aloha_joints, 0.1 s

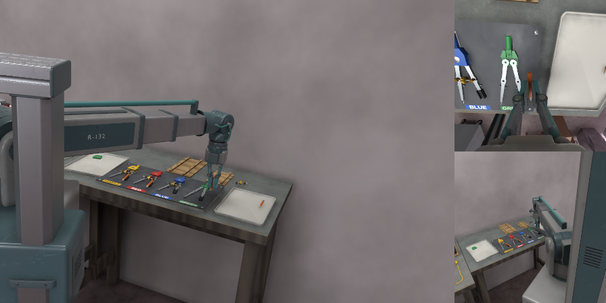R joints 50 88 102 102 0 -88 -31, 474 -512 61, 0 -1 -100, -34 -94 1, 5. Torso joints 606. Base. Camera -797 -334 607, 94 -16 -31, -12 -98 13
[0.878, 1.530, 0.102, 0.102, -0.006, -1.527, -0.533, 0.06, 0.606, 0.000, 0.000, 0.000]

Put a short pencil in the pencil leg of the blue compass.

[0.808, 1.527, 0.078, 0.078, 0.002, -1.526, -0.506, 0.03, 0.606, 0.000, 0.000, 0.000]
